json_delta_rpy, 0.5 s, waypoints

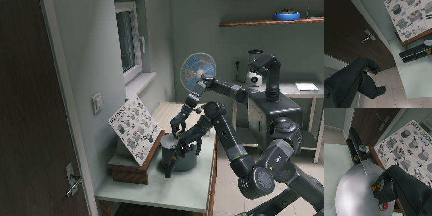R 488 -120 181, 0 0 -100, 93 37 0, 9, tips 11 30 124, 15 63 125, 7 45 63, -10 43 56, -22 42 51. L 460 261 304, -1 0 -100, -100 -2 1, 44, tips 15 -17 124, 24 -76 125, 6 -77 126, -10 -41 66, -21 -39 60. Base. Camera 546 1216 911, 2 -93 -38, -100 1 -7

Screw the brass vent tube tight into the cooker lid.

{"right": {"position": {"x": -0.1, "y": -0.7, "z": -0.1}, "rotation": {"roll": -0.1, "pitch": 0.1, "yaw": -0.4}, "grip": 0.14, "thumb": {"thumb_x": 0.1, "thumb_y": -3.4, "thumb_z": 0.2}, "index": {"index_x": 0.0, "index_y": 3.2, "index_z": 0.6}, "middle": {"middle_x": 0.0, "middle_y": -0.2, "middle_z": 0.7}, "ring": {"ring_x": -0.5, "ring_y": -0.4, "ring_z": 0.5}, "little": {"little_x": 0.7, "little_y": -0.7, "little_z": 0.3}}, "left": {"position": {"x": 0.0, "y": -0.2, "z": 0.1}, "rotation": {"roll": 0.1, "pitch": 0.0, "yaw": 0.0}, "thumb": {"thumb_x": 0.1, "thumb_y": -0.3, "thumb_z": 0.0}, "index": {"index_x": 0.0, "index_y": 0.4, "index_z": -0.1}, "middle": {"middle_x": 0.0, "middle_y": 0.7, "middle_z": 0.0}, "ring": {"ring_x": 0.0, "ring_y": 0.0, "ring_z": 0.4}, "little": {"little_x": -0.1, "little_y": 0.0, "little_z": 0.4}}, "base": {"forward": 0.0, "left": 0.1, "turn_left": 0.0}}
